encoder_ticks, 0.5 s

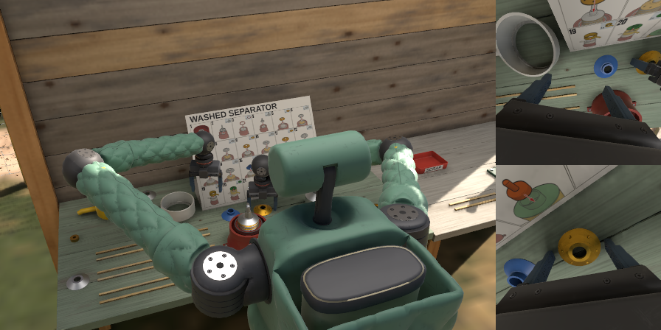R joints 83 37 -99 100 -99 77 -98, 773 -115 12, 0 0 -100, -30 -95 0, 94. L joints 103 33 -112 98 99 -74 39, 806 106 143, 0 0 -100, -39 -92 0, 97. Torso joints 630. Base. Camera -657 407 1199, 80 -26 -54, -32 -95 -2
2992,2470,921,3190,924,2929,935,94,3220,2428,773,3165,3169,1209,2489,97,630,0,0,2048

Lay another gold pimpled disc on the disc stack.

2990,2471,920,3189,923,2927,933,66,3179,2440,777,3008,3175,1204,2328,97,630,0,0,2048
